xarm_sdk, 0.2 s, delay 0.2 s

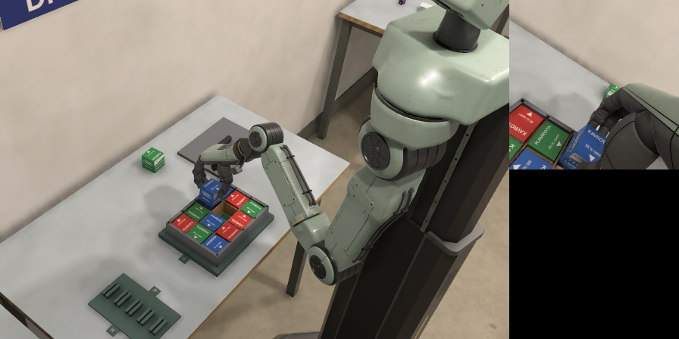R 116 -485 108, 11 2 -99, 28 -96 1, 45, tips 19 22 149, 31 87 150, 8 86 150, -13 52 68. Base. Camera 755 363 1189, -50 -53 -69, -78 62 9
arm.set_servo_cartesian([115.9, -485.0, 108.1, 179.3, -6.5, 16.6])
arm.set_gripper_position(334)
arm.move_thumb(19.4, 22.3, 148.6)
arm.move_index(30.7, 86.8, 149.7)
arm.move_middle(7.9, 86.5, 150.1)
arm.move_ring(-13.4, 51.9, 67.8)
base.move(0.0, 0.0, 0.0)

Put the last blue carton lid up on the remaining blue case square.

arm.set_servo_cartesian([115.6, -489.6, 94.0, 179.0, -6.6, 16.6])
arm.set_gripper_position(225)
arm.move_thumb(20.4, 32.0, 146.9)
arm.move_index(29.8, 82.3, 149.7)
arm.move_middle(7.5, 80.9, 148.5)
arm.move_ring(-13.4, 51.3, 68.0)
